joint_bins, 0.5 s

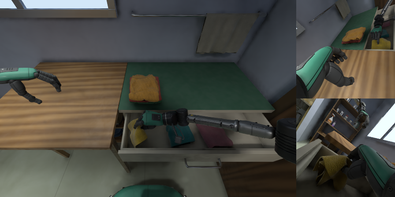R joints 62 37 -96 84 -10 33 59, 417 49 746, 2 62 -78, 2 78 62, 0, tips 15 39 123, 16 61 125, 7 45 63, -10 43 56, -22 42 51. L joints 35 96 -36 99 141 -56 -59, 445 375 962, 0 -26 -97, -65 74 -20, 60, tips 15 -9 125, 21 -84 125, 4 -84 125, -13 -84 121, -28 -87 109. Torso joints 238. Base. Head 0 41. Camera 140 0 1286, 66 0 -75, 0 -100 0

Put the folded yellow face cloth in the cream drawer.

131 128 126 121 126 135 130 0 128 128 128 128 128 128 128 128 128 128 128 128 128 128 128 128 128 128 128 128 128 128 159 128 128 128 128 128 128 128 128 128 128 128 128 128 128 128 128 128 128 128 128 128
